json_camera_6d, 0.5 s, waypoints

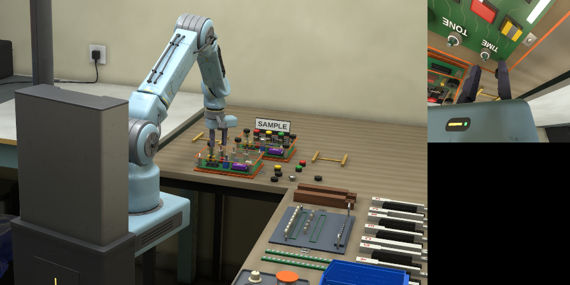R 0 1 2393, -3 95 30, -89 10 -44, 32. Base. Camera 775, 4 -95 -30
{"arm": {"position": [0.000, 0.001, 2.393], "rotation": [0.447, 0.281, -0.849, -0.894, 0.105, -0.436], "gripper": 0.032}, "base": [0.000, 0.000, 0.000]}

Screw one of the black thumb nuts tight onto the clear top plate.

{"arm": {"position": [-0.021, -0.001, 2.404], "rotation": [0.448, 0.280, -0.849, -0.893, 0.103, -0.438], "gripper": 0.032}, "base": [0.000, 0.000, 0.000]}
